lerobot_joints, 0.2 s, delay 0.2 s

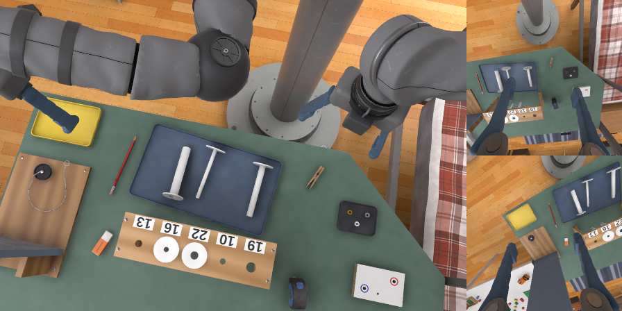R joints 87 -9 70 95 -35 -141 -11, 461 -526 371, 0 0 -100, 35 94 0, 124. L joints 107 20 -93 110 -107 106 -145, 416 8 362, 0 0 -100, 35 94 0, 124. Camera 647 -154 979, -24 -3 -97, -16 99 1
{"right_j1.pos": 87.5, "right_j2.pos": -8.8, "right_j3.pos": 70.4, "right_j4.pos": 95.0, "right_j5.pos": -34.9, "right_j6.pos": -140.5, "right_j7.pos": -10.8, "right_grip.pos": 100, "left_j1.pos": 107.2, "left_j2.pos": 20.4, "left_j3.pos": -93.1, "left_j4.pos": 110.0, "left_j5.pos": -107.3, "left_j6.pos": 105.6, "left_j7.pos": -145.1, "left_grip.pos": 100}

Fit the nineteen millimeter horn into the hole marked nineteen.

{"right_j1.pos": 85.2, "right_j2.pos": -10.0, "right_j3.pos": 67.8, "right_j4.pos": 96.5, "right_j5.pos": -34.3, "right_j6.pos": -139.4, "right_j7.pos": -13.2, "right_grip.pos": 68, "left_j1.pos": 105.6, "left_j2.pos": 20.1, "left_j3.pos": -92.6, "left_j4.pos": 107.0, "left_j5.pos": -105.5, "left_j6.pos": 105.4, "left_j7.pos": -146.5, "left_grip.pos": 68}
